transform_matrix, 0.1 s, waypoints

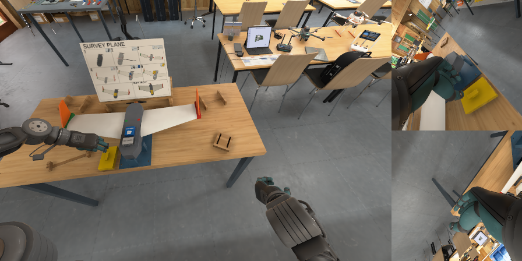R 478 -138 192, 75 -45 -48, 0 73 -69, 33, tips 15 23 124, 21 71 126, 4 71 126, -12 71 121. L 260 581 115, 17 11 -98, -59 81 -1, 28, tips 15 -25 124, 24 -68 126, 6 -68 125, -10 -40 66. Base. Head 31 55. Camera 221 38 721, 49 30 -82, 52 -85 0
right matrix: -0.659 0.000 0.752 0.478 -0.516 0.728 -0.452 -0.138 -0.548 -0.686 -0.480 0.192; gripper: 0.033; thumb: 0.015 0.023 0.124; index: 0.021 0.071 0.126; middle: 0.004 0.071 0.126; ring: -0.012 0.071 0.121
left matrix: -0.791 -0.588 0.166 0.260 -0.578 0.809 0.112 0.581 -0.200 -0.007 -0.980 0.115; gripper: 0.028; thumb: 0.015 -0.025 0.124; index: 0.024 -0.068 0.126; middle: 0.006 -0.068 0.125; ring: -0.010 -0.040 0.066
base: 0.000 0.000 0.000
head: 0.549 0.960

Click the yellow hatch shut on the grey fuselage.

right matrix: -0.659 0.001 0.752 0.478 -0.516 0.728 -0.452 -0.138 -0.548 -0.686 -0.479 0.193; gripper: 0.034
left matrix: -0.783 -0.604 0.150 0.256 -0.593 0.797 0.114 0.587 -0.188 0.000 -0.982 0.078; thumb: 0.015 -0.026 0.124; middle: 0.007 -0.068 0.126
base: 0.000 0.000 -0.001
